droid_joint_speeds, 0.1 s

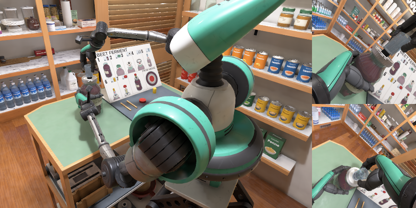R joints 113 22 -101 64 -102 70 -129, 676 -112 259, 0 0 -100, 99 -12 0, 32, tips 14 19 124, 24 68 125, 6 65 125, -10 43 56, -22 42 50. L joints 38 -4 -27 70 32 -20 63, 671 -105 123, 32 -93 -18, -95 -32 -2, 96, tips 15 10 123, 21 -108 122, 4 -107 125, -13 -106 122, -28 -102 103. Torso joints 280. Base. Camera -128 540 652, 45 -73 -51, -83 -55 6

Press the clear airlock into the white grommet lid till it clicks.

[0.20, -0.03, 0.13, -0.19, 0.15, 0.23, -0.24, 0.56, -0.001, -0.040, 0.002, 0.000, 0.045, 0.006, 0.000, 0.061, 0.006, 0.000, -0.009, 0.013, -0.002, -0.012, 0.015, 0.00, -0.01, 0.00, 0.00, -0.01, 0.00, 0.00, 0.10, 0.000, 0.000, 0.000, 0.000, 0.000, 0.000, 0.000, 0.000, 0.000, 0.000, 0.000, 0.000, 0.000, 0.000, 0.000, 0.000, 0.000, 0.000, 0.00]
